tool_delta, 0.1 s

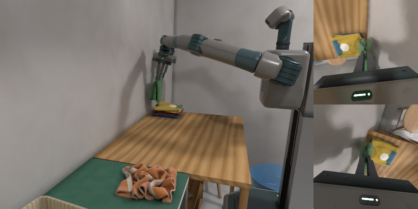R 42 218 1750, -29 95 -13, 95 27 -18, 9. L 12 216 1630, -20 95 25, -96 -24 14, 9. Base. Camera 1254, 0 24 97, 100 -1 0

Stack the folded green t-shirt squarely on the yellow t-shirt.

R500501502501500500495 L500500502500500500496 B500500500
